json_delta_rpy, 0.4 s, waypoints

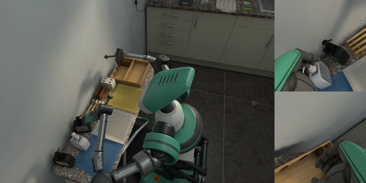R 599 -505 892, 0 -1 -100, 48 -88 1, 20, tips 15 30 124, 21 64 126, 4 65 125, -12 65 121, -28 67 109. L 485 120 992, 0 0 -100, -100 0 0, 96, tips 15 12 123, 21 -106 124, 4 -106 125, -13 -107 122, -28 -104 102. Base. Camera 48 550 1903, 23 -61 -76, -95 -30 -5

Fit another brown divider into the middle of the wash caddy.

{"right": {"position": {"x": 16.5, "y": 111.7, "z": -0.1}, "rotation": {"roll": 0.5, "pitch": 0.3, "yaw": 26.4}, "thumb": {"thumb_x": -0.5, "thumb_y": -0.3, "thumb_z": 0.0}, "index": {"index_x": 0.3, "index_y": -0.3, "index_z": 0.0}, "middle": {"middle_x": 0.0, "middle_y": 0.1, "middle_z": 0.0}, "ring": {"ring_x": 0.0, "ring_y": 0.1, "ring_z": 0.0}, "little": {"little_x": 0.0, "little_y": 0.2, "little_z": 0.0}}, "left": {"position": {"x": 0.0, "y": -0.1, "z": 0.0}}}
